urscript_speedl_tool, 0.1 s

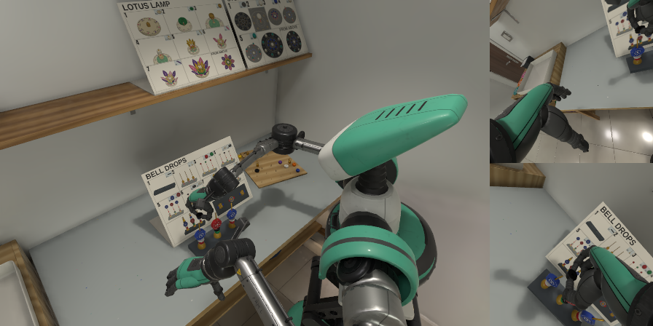R -153 718 720, -1 100 0, -85 -1 52, 9, tips 18 30 106, 18 63 108, 6 45 62, -10 42 56, -22 42 51. L -111 653 410, 1 100 -1, 95 -1 -31, 96, tips 15 12 123, 21 -106 124, 4 -106 125, -13 -107 122, -28 -104 102. Base. Camera 883, 0 56 83, 100 0 0

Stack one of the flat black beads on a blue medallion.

speedl(in_tool([0.010, 0.003, 0.000, 0.02, 0.01, -0.01]), a=5) # right
rq_move(255) # right
set_thumb([0.000, 0.000, 0.000]) # right
set_index([0.000, 0.000, 0.000]) # right
set_middle([0.000, 0.000, 0.000]) # right
set_ring([0.000, 0.000, 0.000]) # right
set_little([0.000, 0.000, 0.000]) # right
speedl(in_tool([0.000, 0.000, 0.000, 0.00, 0.00, 0.00]), a=5) # left
rq_move(0) # left
set_thumb([0.000, 0.000, 0.000]) # left
set_index([0.000, 0.000, 0.000]) # left
set_middle([0.000, 0.000, 0.000]) # left
set_ring([0.000, 0.000, 0.000]) # left
set_little([0.000, 0.000, 0.000]) # left
set_base([0.000, 0.000, 0.00])
